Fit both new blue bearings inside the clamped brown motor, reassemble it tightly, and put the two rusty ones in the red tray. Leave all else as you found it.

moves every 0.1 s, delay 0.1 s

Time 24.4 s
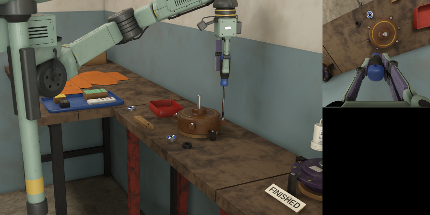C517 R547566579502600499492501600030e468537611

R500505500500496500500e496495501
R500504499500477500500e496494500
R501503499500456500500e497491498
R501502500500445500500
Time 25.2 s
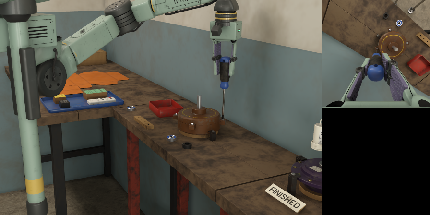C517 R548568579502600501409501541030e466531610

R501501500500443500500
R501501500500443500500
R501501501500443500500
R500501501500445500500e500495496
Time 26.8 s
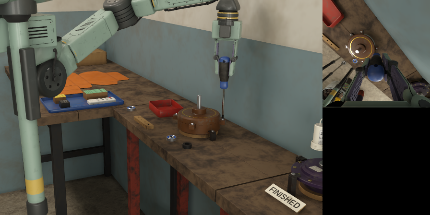C517 R548567579499600498598501481030e465526608

R499501499500447500500
R500501500500466500500
R500501500500487500500
hold
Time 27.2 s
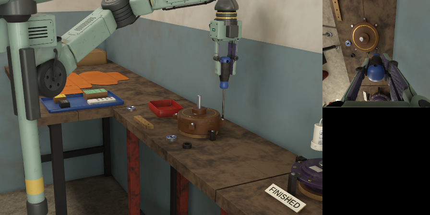C517 R548567579500600497591501541030e464525609

hold
R500498500
R501495500500505500500
R501495500500525500500
R501498500500546500500
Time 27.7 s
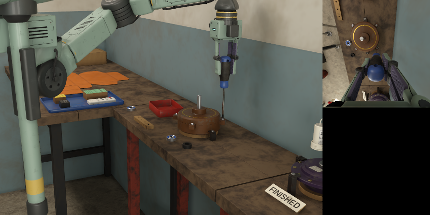C517 R548567579500600497592501540030e464525608

R501500501500555500500
R501500500500557500500
R500500499500559500500
R501500500501557500500
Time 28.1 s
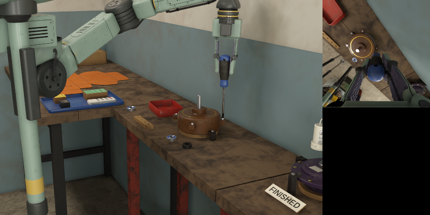C517 R548566580498600498594501465030e467529609

R501499500500558500500
R500499499500557500500
R500500499500558500500
R500500499500559500500
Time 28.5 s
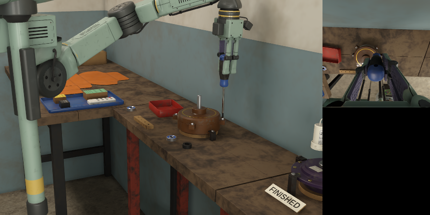C517 R548566579498600500536501407030e469533609

R501500499500559500500
R500500499500557500500e499499501
R499500499500557500500
R499499499500557500500
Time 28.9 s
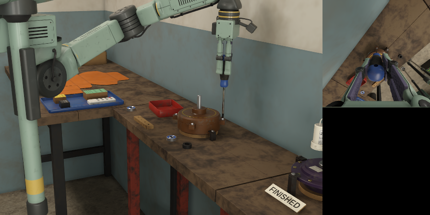C517 R549566579499600502450501413030e470535609

R500500499500558500500e499502502
R500500500500558500500e496496501
R499500500500558500500
R499499500500557500500
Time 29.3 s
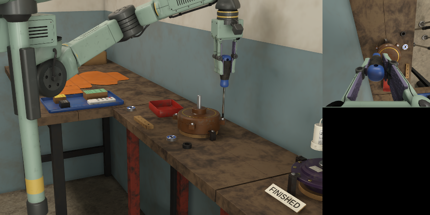C517 R548566579501600502402501481030e469535610

R499500500500559500500e497500503
R499500500500559500500e496497502
R499499500500558500500
R500500500500553500500
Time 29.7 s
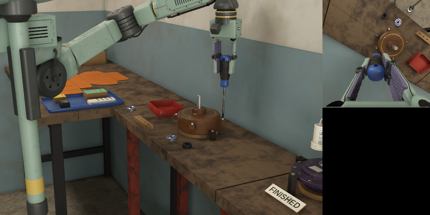C517 R548566579503600501422502563030e468535611

R500503500500534500500e500503502
R500506500500509500500e496494501
R500504500501478500500e495486498
R500502499500454500500e495485497
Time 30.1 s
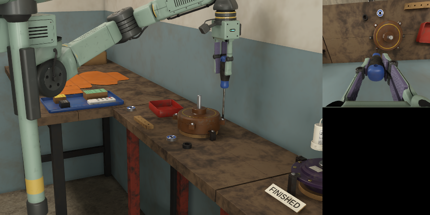C517 R548567579503600499462502592030e467536612

R501502500500445500500
R501502500500442500500e500495497
R501502501500442500500
R501502501500442500500
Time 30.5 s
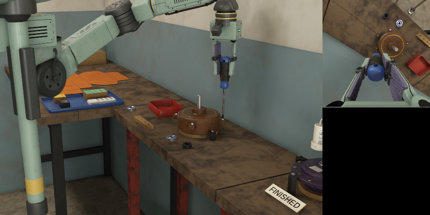C517 R548567578502600502408501540030e466531610

R501502501500442500500
R501502500500441500500
R501502501500443500500
R501502501500443500500e501495496
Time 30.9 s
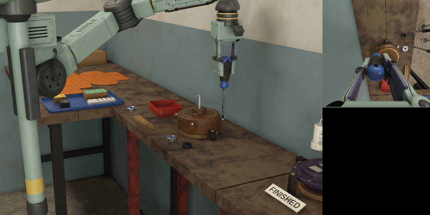C517 R548567579501600502410502456030e466527608

R500502501500441500500e502501499
R500502501500441500500
R500502501500442500500e501501500
R500502501500442500500
